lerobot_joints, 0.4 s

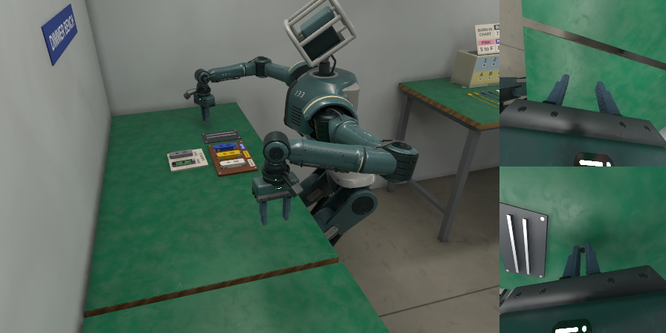R joints 87 62 -88 84 -92 89 -18, 500 -395 847, 1 0 -100, 65 -76 0, 11. L joints 78 112 -67 115 -81 99 110, 250 518 942, 0 0 -100, 96 27 0, 50. Torso joints 295. Base. Camera 330 1313 1560, -2 -86 -50, -100 4 -2
{"right_j1.pos": 86.7, "right_j2.pos": 61.7, "right_j3.pos": -88.0, "right_j4.pos": 84.5, "right_j5.pos": -91.7, "right_j6.pos": 88.7, "right_j7.pos": -17.9, "right_grip.pos": 10, "left_j1.pos": 78.4, "left_j2.pos": 112.3, "left_j3.pos": -66.8, "left_j4.pos": 115.4, "left_j5.pos": -80.6, "left_j6.pos": 99.0, "left_j7.pos": 110.1, "left_grip.pos": 46, "t1.pos": 295.1, "forward.pos": 0.0, "left.pos": 0.0, "turn_left.pos": 0.0}

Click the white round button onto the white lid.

{"right_j1.pos": 88.3, "right_j2.pos": 56.9, "right_j3.pos": -85.9, "right_j4.pos": 99.3, "right_j5.pos": -90.8, "right_j6.pos": 92.9, "right_j7.pos": 8.7, "right_grip.pos": 7, "left_j1.pos": 78.4, "left_j2.pos": 112.4, "left_j3.pos": -66.8, "left_j4.pos": 115.4, "left_j5.pos": -80.6, "left_j6.pos": 99.0, "left_j7.pos": 110.1, "left_grip.pos": 46, "t1.pos": 295.1, "forward.pos": 0.0, "left.pos": 0.0, "turn_left.pos": 0.0}
